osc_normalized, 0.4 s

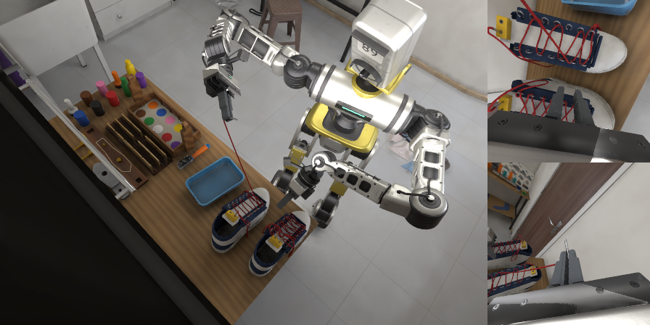R 408 -285 1241, 77 61 -16, 45 -35 82, 3. L 411 -67 912, 56 -26 -79, -78 17 -61, 18. Base. Camera 824 -43 1859, -45 -20 -87, -49 87 5

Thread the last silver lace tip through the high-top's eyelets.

[-0.074, -0.260, 0.684, -0.027, -0.240, 0.013, 1.00, 0.000, 0.000, 0.000, 0.000, 0.000, 0.000, 0.67, 0.000, 0.000, 0.000]
